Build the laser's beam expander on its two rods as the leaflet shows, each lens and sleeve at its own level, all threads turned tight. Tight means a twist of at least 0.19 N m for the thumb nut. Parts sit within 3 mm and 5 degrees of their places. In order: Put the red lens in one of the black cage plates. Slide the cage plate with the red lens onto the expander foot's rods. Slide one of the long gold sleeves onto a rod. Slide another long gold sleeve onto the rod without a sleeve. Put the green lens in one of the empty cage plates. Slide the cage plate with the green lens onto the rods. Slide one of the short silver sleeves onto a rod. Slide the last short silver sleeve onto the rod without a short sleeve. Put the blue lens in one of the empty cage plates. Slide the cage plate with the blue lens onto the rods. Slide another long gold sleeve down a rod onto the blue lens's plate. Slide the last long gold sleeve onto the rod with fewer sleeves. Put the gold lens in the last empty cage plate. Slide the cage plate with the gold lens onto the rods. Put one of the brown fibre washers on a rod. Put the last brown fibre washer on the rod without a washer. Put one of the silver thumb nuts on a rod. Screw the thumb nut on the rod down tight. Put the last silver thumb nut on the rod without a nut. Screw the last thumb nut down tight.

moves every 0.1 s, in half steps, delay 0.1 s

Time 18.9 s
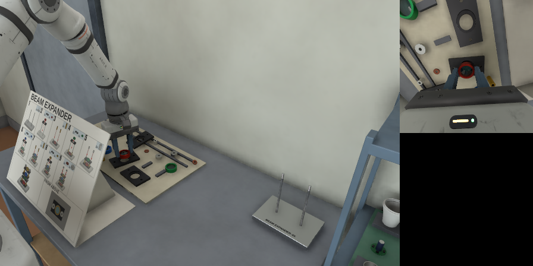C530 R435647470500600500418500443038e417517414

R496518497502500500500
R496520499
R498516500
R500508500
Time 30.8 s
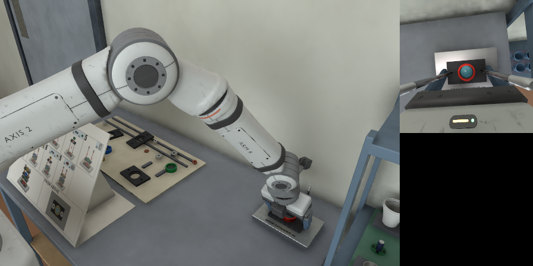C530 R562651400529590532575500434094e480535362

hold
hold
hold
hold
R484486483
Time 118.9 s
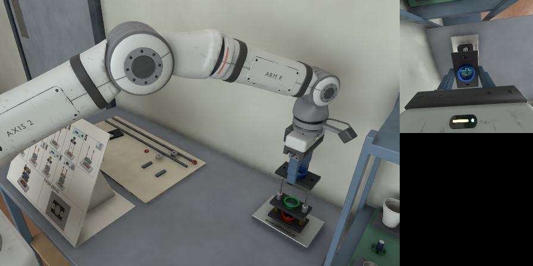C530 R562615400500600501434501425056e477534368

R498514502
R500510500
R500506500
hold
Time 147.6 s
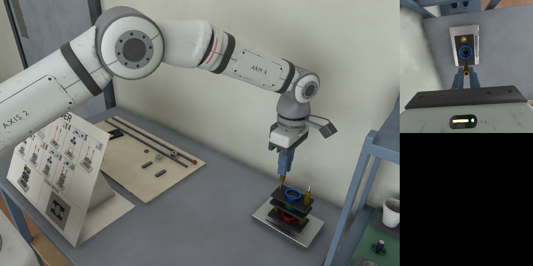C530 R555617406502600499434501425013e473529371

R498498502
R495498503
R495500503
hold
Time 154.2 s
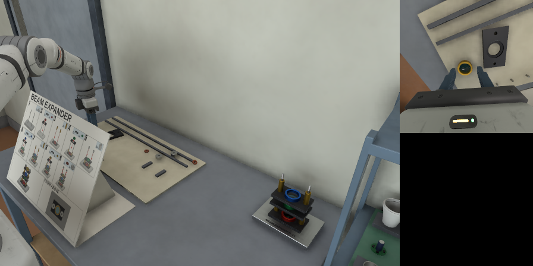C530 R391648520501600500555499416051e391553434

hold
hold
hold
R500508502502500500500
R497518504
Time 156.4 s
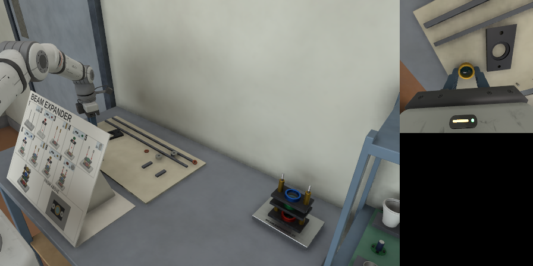C530 R391652521500600501555500416038e391556435

R513470492
R538466480500496500500
R562476465500494500500
R573482459498494502500
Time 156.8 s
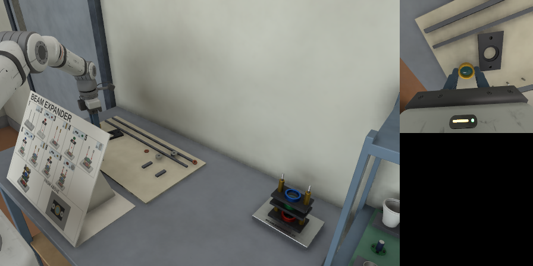C530 R396647518501600501556501417038e393550434

R569486460498494502500
R549500473
R529514482500496500500
R511514492500498498500
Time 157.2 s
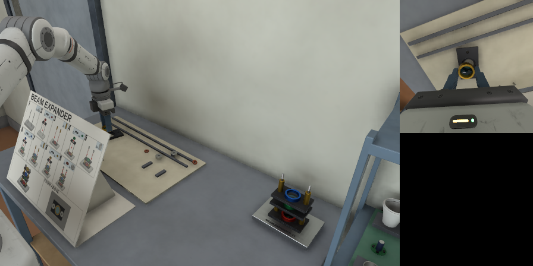C530 R409646511500600500559501419038e401541431

hold
hold
R500498502
hold
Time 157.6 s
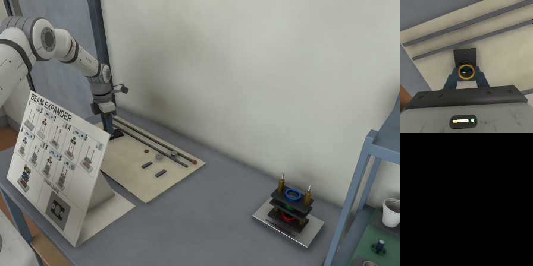C530 R410647510500600500560500420038e402541430

hold
hold
R502510500
R502520500
R502520500502502500500
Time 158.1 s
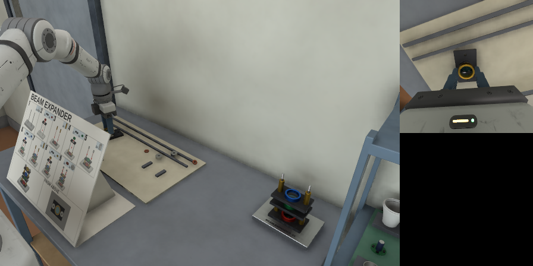C530 R410649510500600500560500420038e402542431

R500514500
R500506498
hold
R500500500
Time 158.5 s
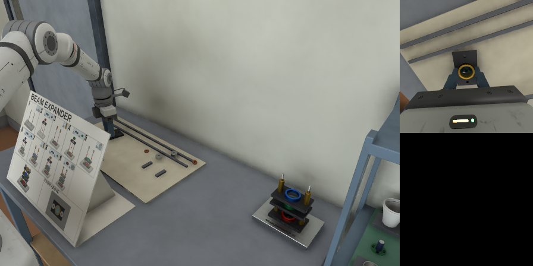C530 R410651510500600501559501419038e402544431

hold
R500500500500498500529
hold
R500500500500500500500
hold
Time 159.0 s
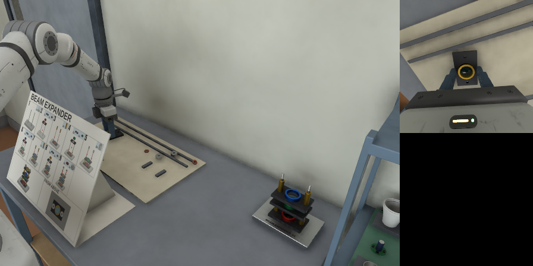C530 R410651510500600501560501420054e402544431

hold
hold
R500502500
R500510500
R500516500
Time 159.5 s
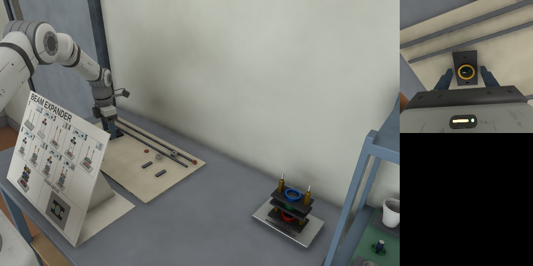C530 R410651510500600501559501420067e402544431

R500512500
hold
hold
R498500498500500500460
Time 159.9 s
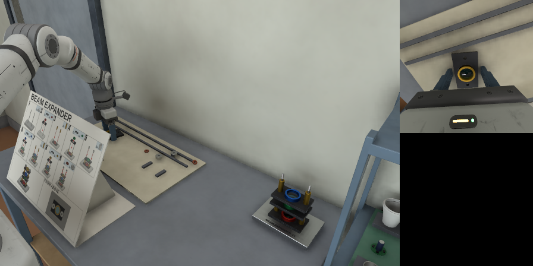C530 R410654510500600501559501420067e402545432

R498500498500500500460
R500500500500500500460
R500500500500500500460
R500500500500500500490
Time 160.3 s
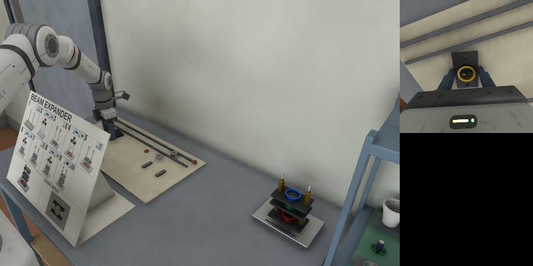C530 R410654510500600501559501420056e402545432

R500500500500500500490
R500500500500500500490
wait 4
R509482493500498500500
R525464482500492500500
R550460463500482500500
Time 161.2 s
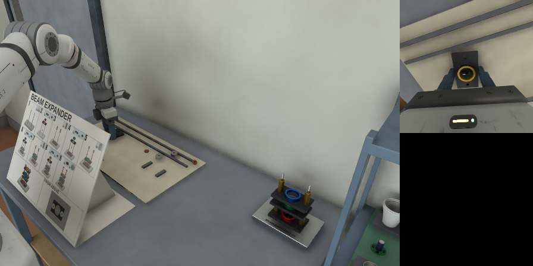C530 R412652509500600501560501420056e402544431

R572468445498474500500
R585474439498472502500
R587474437500470502500
R585474435500470500500
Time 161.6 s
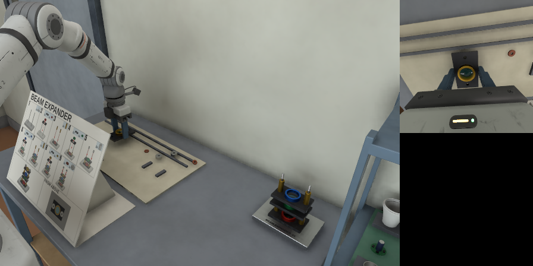C530 R427645498499600501574501433056e410533426

R585474435500470498500
R585476437498470500500
R587476437498470500500
R587474437500470500500
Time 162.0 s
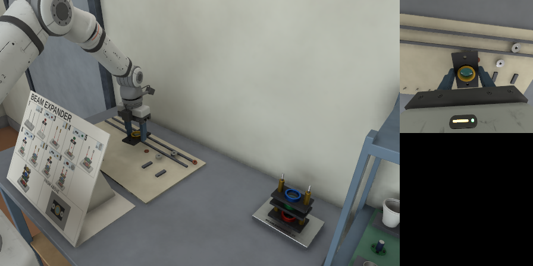C530 R446640485499600501587501451056e420524418

R585474435500468500500
R585474435500468500500
R585476437498470500500
R585476437498470500500
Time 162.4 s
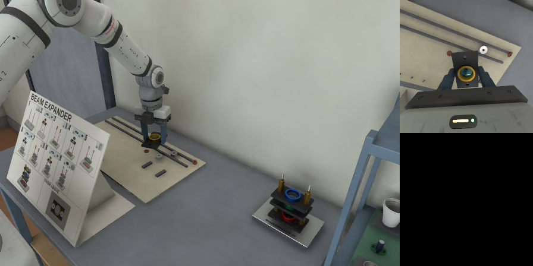C530 R462636473499600501595501470056e430517409

R587476437500470500500
R587476437500470500500
R585476435500470498500
R585474437500470498500
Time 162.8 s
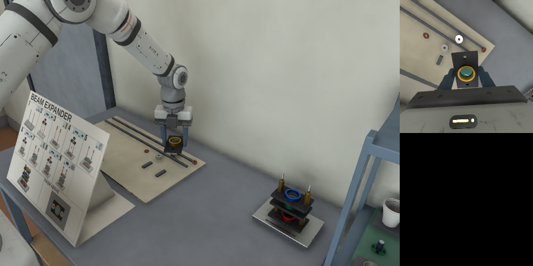C530 R481631459499600501600501492056e439514400

R585474437500470500500
R587476437500470500500
R587476437500470500500
R585476437500470500500
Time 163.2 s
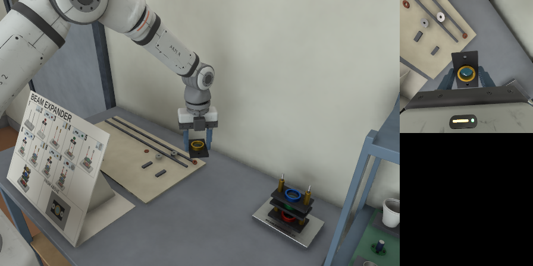C530 R502625444499600501599500517056e447512392

R585476437498468500500
R585476437498468498500
R587476437500470498500
R587476437500470500500
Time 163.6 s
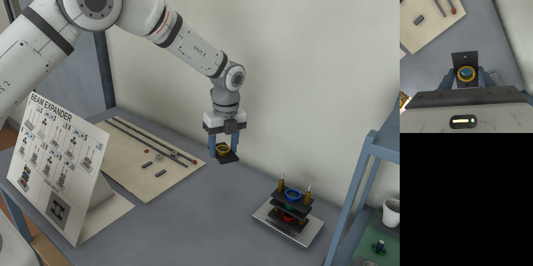C530 R520620430500600500592500540056e455514384

R587476437500470500500
R587480437500470500500
R585482435500470498500
R585488435500470498500
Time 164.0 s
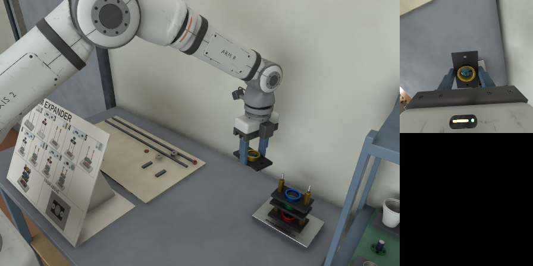C530 R539615416500600500581500559056e464518377

R583490438500472500500
R569496450500476500500
R550498463500484500500
R525498482500492498500
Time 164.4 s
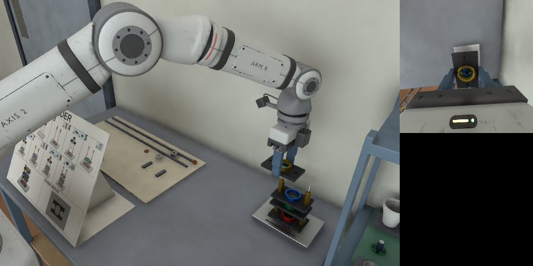C530 R555614405500600500568500573056e473527371

hold
hold
R498498500500500500500
hold
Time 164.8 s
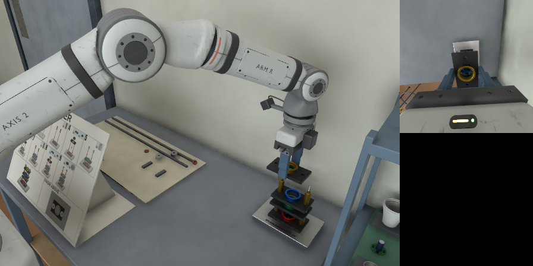C530 R557614403500600500566499575056e474529369

R500498500
hold
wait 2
R514500490
R527500482
